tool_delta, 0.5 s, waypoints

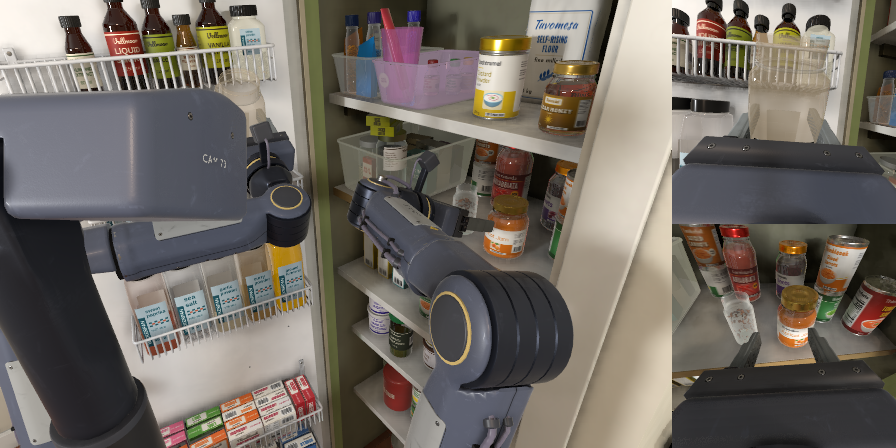R 230 353 661, 83 37 42, 50 -13 -86, 68. L -172 161 686, -41 -41 82, 89 0 45, 69. Camera 1648, -2 47 88, 100 4 0

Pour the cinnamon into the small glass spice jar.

R500500500 L457500532500496500490
